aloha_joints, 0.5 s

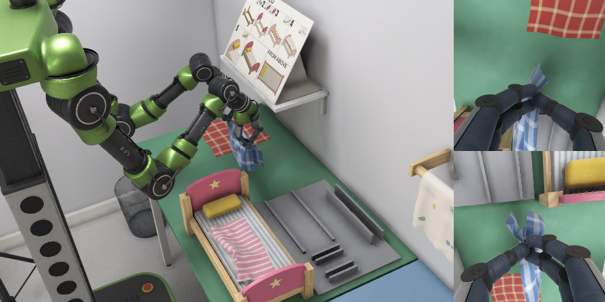R joints -19 18 106 -12 -86 -165, 583 -66 244, 0 0 -100, -100 -1 0, 0, tips 0 -9 143, 12 5 144, -12 0 145. L joints -16 16 109 -10 -87 -167, 577 106 244, 0 -1 -100, 100 1 0, 0, tips 0 12 142, 12 2 143, -12 3 144. Torso joints 678. Base. Camera 27 -1356 1292, 27 74 -61, 91 -40 -8
[-0.275, 0.278, 1.908, -0.182, -1.510, -2.907, 0.00, 0.000, 0.012, 0.142, 0.012, 0.002, 0.143, -0.012, 0.003, 0.144, -0.336, 0.311, 1.857, -0.207, -1.496, -2.874, 0.00, 0.000, -0.009, 0.143, 0.012, 0.005, 0.144, -0.012, 0.000, 0.145, 0.678, 0.000, 0.000, 0.000]

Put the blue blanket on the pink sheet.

[-0.273, 0.277, 1.910, -0.181, -1.510, -2.908, 0.00, 0.000, -0.003, 0.135, 0.012, 0.011, 0.138, -0.012, 0.015, 0.138, -0.337, 0.312, 1.857, -0.208, -1.496, -2.873, 0.00, 0.000, 0.008, 0.133, 0.012, -0.007, 0.138, -0.012, -0.014, 0.137, 0.678, 0.003, -0.123, -0.001]
